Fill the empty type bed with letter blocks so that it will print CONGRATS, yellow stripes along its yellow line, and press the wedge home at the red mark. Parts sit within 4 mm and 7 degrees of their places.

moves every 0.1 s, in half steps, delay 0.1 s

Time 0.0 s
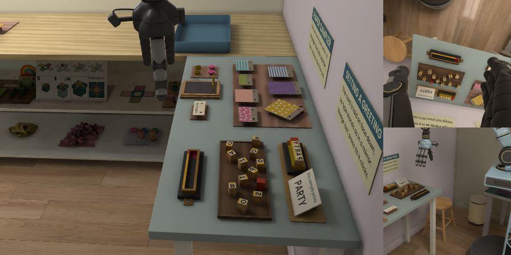C535 R479607460500600500488500599152t500408676i530590678m500590678r470590678e393475414

hold
Ri500503499r500503499
Ri500513494r500513494
Ri500520490r500520490
Ri500528482r500528482
Ri500522485r500522485
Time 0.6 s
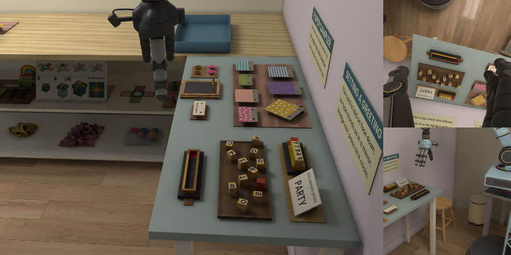C535 R479607460500600500488500599152t500408676i530605671m500590678r470605671e393475414

Ri500515489r500515489
Ri500507494r500507494
hold
Ri500501499r500501499
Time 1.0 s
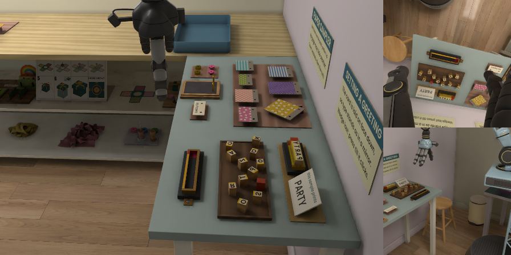C535 R479607460500600500488500599152t500407676i530623659m500590678r470623659e393475414

hold
Ri500503497r500503497 B501500500
Ri500504496r500504496 B502500500
B504500500
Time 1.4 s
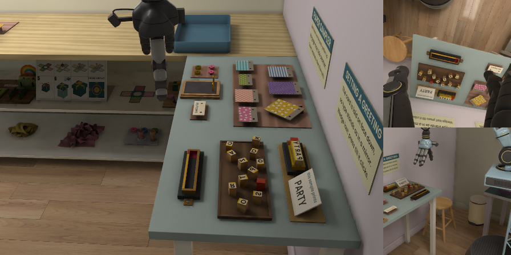C535 R479607460500600500488500599152t500407676i530622660m500590678r470622660e393475414

Ri500503497r500503497 B505500500
B505500500
B506500500
Ri500503497r500503497 B507500500
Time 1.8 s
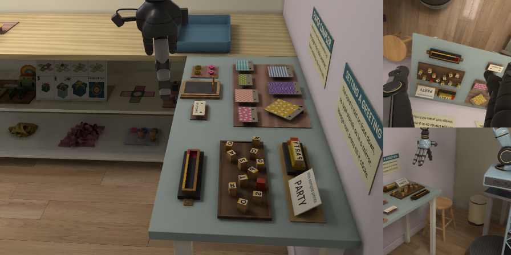C535 R481607460500600500488500599152t500407676i530620661m500590678r470620661e395475414

B509500500
Ri500503497r500503497 B509500500
Ri500503497r500503497 B510500500
Ri500503497r500503497 B510500500
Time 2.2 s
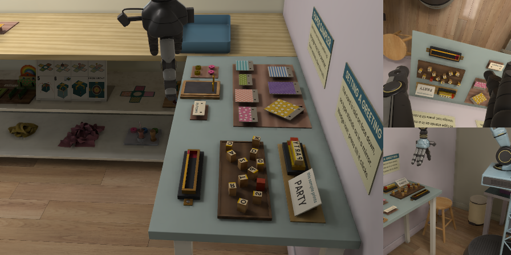C535 R484607460500600500488500599152t500407676i530619662m500590678r470619662e398475414

Ri500503497r500503497 B511500500
Ri500503497r500503497 B511500500
B511500500
Ri500505496r500505496 B511500500
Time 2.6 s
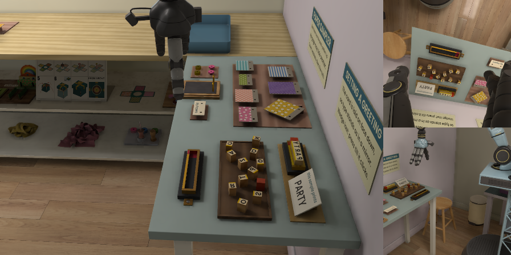C535 R489607461500600500488500599152t500407676i530616664m500590678r470616664e403475415

B511500500
B512500500
Ri500505496r500505496 B512500500
Ri500504496r500504496 B511500500
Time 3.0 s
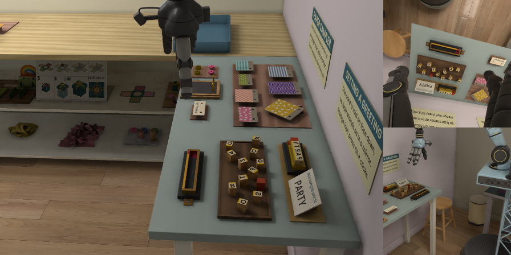C535 R493607461500600500488500599152t500407676i530620661m500590678r470620661e407475415

B510500500
Ri500504496r500504496 B510500500
Ri500503497r500503497 B510500500
B509500500
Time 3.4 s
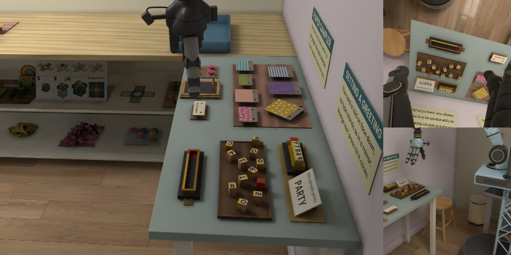C535 R497607462500600500488500599152t500407676i530621661m500590678r470621661e411475416

B507500500
Ri500503497r500503497 B506500500
B506500500
Ri500503497r500503497 B506500500
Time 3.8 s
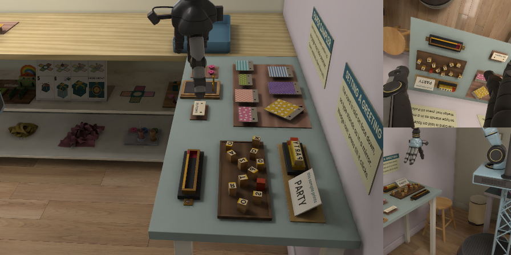C535 R500607462500600500488500599152t500407676i530619662m500590678r470619662e415475416

Ri500503497r500503497 B504500500
Ri500503497r500503497 B503500500
Ri500507494r500507494
hold
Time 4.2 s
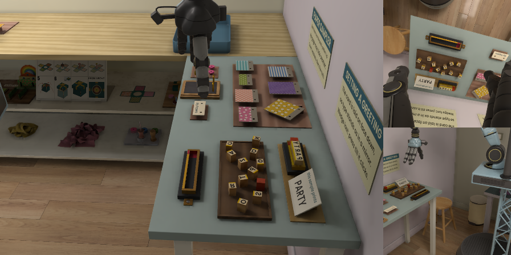C535 R502607462500600500488500599152t500407676i530617663m500590678r470617663e416475416

Ri500507494r500507494
hold
hold
hold
hold
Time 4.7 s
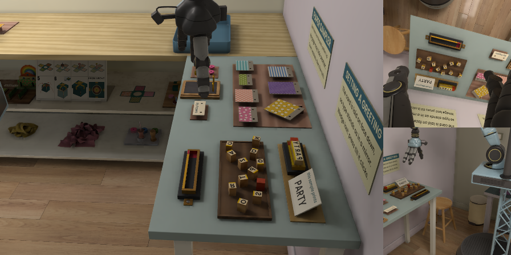C535 R502607462500600500488500599152t500407676i530625657m500590678r470625657e417475416

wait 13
Rt500501500
R502504500t500504500m500496500
R504510502500502500500t500507500m500493500
R506516506502504500500t500510500m500490500
R510526510502508500500t500511500m500490500
R514538512502508500500t500510499m500489499
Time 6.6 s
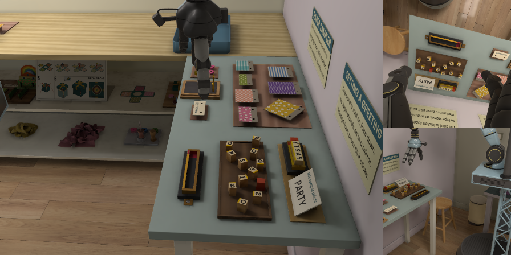C535 R503609463500600500489500599145t500414676i530625657m500583679r470625657e418476417

R518550516502510500500t500508499m500489499
R521560521502510500500t500506499m500490499
R523566523504512500500t500506500m500490500
R525570525504510498500t500506500m500490500
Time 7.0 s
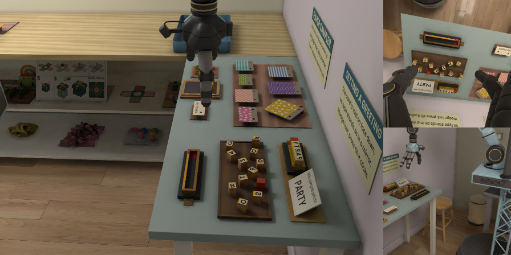C535 R506618466499600501496499600121t500425676i530625657m500569678r470625657e425481420

R525574523504510498500t500508500m500489500
R525572525502510498500t500509500m500488500
R525572525502512500500t500509500m500488500
R525572525504512498500t500509500m500488500
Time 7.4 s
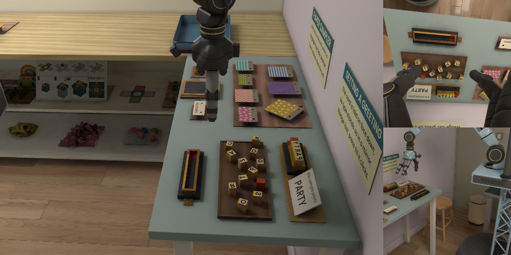C535 R511633471500600503504497600101t500433676i530625657m500557678r470625657e435489424

R525574523504510498500t500509500m500488500
R525572523504510498500t500509500m500488500
R525574525504510498500t500509500m500488500
R525572527504510498500t500509500m500488500
